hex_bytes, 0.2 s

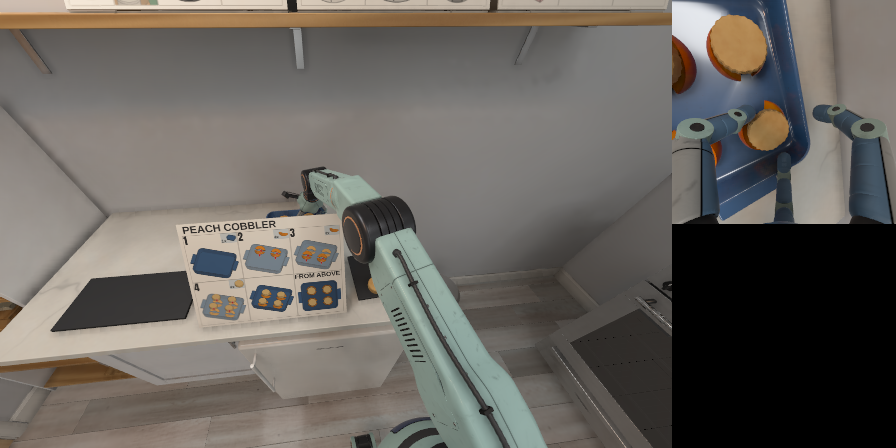R -116 596 694, -21 88 43, 58 -24 78, 75, tips 0 -45 146, 39 22 146, -40 23 147. Base. Camera 656, 0 69 72, 100 0 0

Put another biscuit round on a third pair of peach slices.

7F88BD66F7A786183278E8008008008008008008057F1800800800800
